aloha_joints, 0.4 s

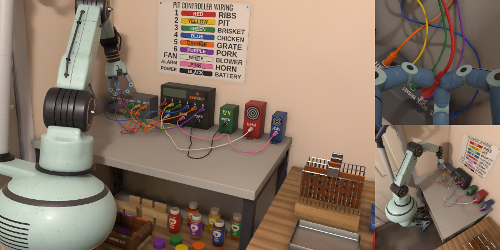R joints -26 29 79 -18 63 -71, 526 203 125, 11 -17 -98, -25 95 -19, 6, tips 0 -12 132, 8 7 131, -5 9 131. Torso joints 237. Base. Camera -884 -747 529, 87 39 -30, 42 -91 4
[-0.456, 0.508, 1.378, -0.309, 1.095, -1.247, 0.04, 0.000, -0.012, 0.132, 0.008, 0.007, 0.131, -0.005, 0.009, 0.131, 0.237, 0.000, 0.000, 0.000]

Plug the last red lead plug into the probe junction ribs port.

[-0.508, 0.732, 1.128, -0.332, 1.102, -1.377, 0.00, 0.000, -0.002, 0.125, -0.001, 0.000, 0.122, 0.003, -0.002, 0.122, 0.237, 0.000, 0.000, 0.000]
